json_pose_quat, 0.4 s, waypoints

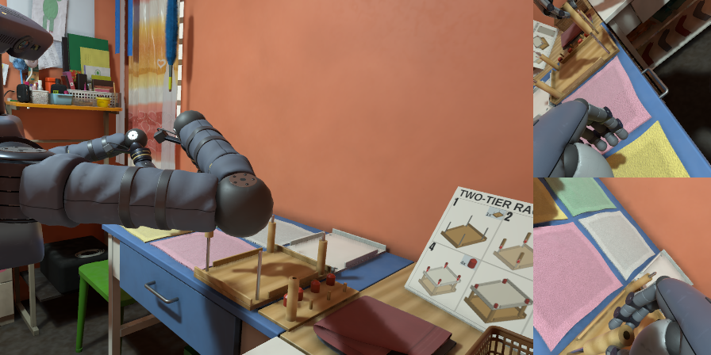R 483 -122 184, 0 -2 -100, 94 35 -1, 14, tips 14 30 124, 24 59 125, 6 59 125, -10 43 56, -22 42 51. L 488 245 103, 0 0 -100, -4 100 0, 50, tips 15 -15 124, 21 -79 125, 4 -79 125, -12 -80 122, -28 -82 109. Base. Camera -44 -883 432, 67 72 -18, 74 -67 7
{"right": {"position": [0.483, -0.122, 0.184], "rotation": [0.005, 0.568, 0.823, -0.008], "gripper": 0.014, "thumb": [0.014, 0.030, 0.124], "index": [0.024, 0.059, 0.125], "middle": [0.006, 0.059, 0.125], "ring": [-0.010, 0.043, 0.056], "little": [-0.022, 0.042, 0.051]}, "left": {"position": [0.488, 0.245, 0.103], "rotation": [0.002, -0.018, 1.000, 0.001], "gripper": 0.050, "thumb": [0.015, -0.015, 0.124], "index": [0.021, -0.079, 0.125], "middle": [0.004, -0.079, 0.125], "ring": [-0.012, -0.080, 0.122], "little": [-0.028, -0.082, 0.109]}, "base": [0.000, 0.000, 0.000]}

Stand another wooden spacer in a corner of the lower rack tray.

{"right": {"position": [0.483, -0.122, 0.136], "rotation": [0.005, 0.568, 0.823, -0.009], "gripper": 0.000, "thumb": [0.014, 0.039, 0.122], "index": [0.023, 0.054, 0.124], "middle": [0.006, 0.053, 0.123], "ring": [-0.010, 0.043, 0.055], "little": [-0.021, 0.042, 0.051]}}
